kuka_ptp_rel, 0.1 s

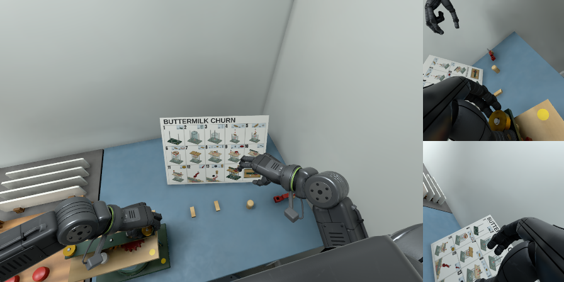R joints -27 12 15 140 54 -63 -36, 364 -189 308, 35 24 -91, 74 52 42, 42, tips 13 12 105, 20 67 106, 5 66 105, -8 34 55, -18 33 50. L joints 35 61 -73 128 60 -46 -18, 315 116 224, -1 1 -100, -18 98 1, 30, tips 20 -17 105, 20 -61 105, 4 -59 105, -8 -34 50, -18 -33 45. Torso joints 926. Base. Camera 125 -18 810, 60 -15 -79, -25 -97 0

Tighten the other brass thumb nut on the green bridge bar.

R: PTP_REL {A1 0.09, A2 0.02, A3 -0.02, A4 -0.09, A5 -0.01, A6 -0.02, A7 0.02}
R: GRIP(41.7)
L: PTP_REL {A1 -2.22, A2 -0.38, A3 1.32, A4 1.04, A5 -5.33, A6 -1.41, A7 6.38}
L: GRIP(21.6)
L: SET_thumb({thumb_x -1.3, thumb_y -4.1, thumb_z 0.2})
L: SET_index({index_x 0.0, index_y 3.2, index_z 0.0})
L: SET_middle({middle_x 0.1, middle_y 3.0, middle_z 0.0})
L: SET_ring({ring_x -0.5, ring_y 0.0, ring_z 1.6})
L: SET_little({little_x 0.0, little_y 0.0, little_z 1.6})
